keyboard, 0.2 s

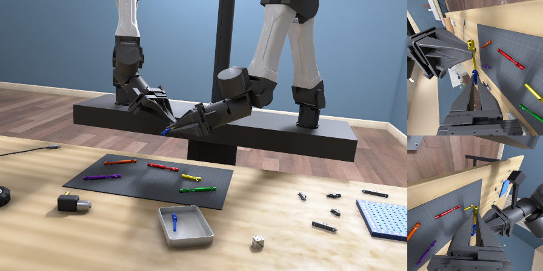R -63 249 989, 66 63 -42, 62 -77 -18, 8. L -64 250 927, -92 38 -14, 39 91 -11, 8. Camera 361, 2 27 96, 100 -7 0

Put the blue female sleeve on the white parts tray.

R> r2 s1 k1 q2 j1 x8 L> x8
